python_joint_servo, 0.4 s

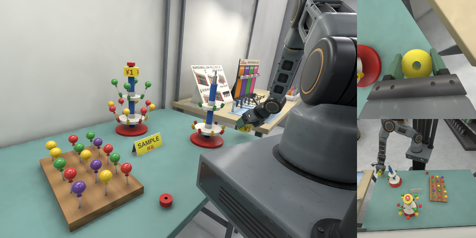R joints 46 55 104 -68 -30 -148, 491 -314 65, 68 -2 -73, -6 -100 -2, 59. Torso joints 536. Base. Camera -72 400 365, 81 -49 -34, -49 -87 7
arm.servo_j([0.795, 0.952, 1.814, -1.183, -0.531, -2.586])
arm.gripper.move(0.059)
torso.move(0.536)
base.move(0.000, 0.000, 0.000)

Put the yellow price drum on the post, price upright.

arm.servo_j([0.656, 0.683, 2.027, -0.817, -0.424, -2.597])
arm.gripper.move(0.049)
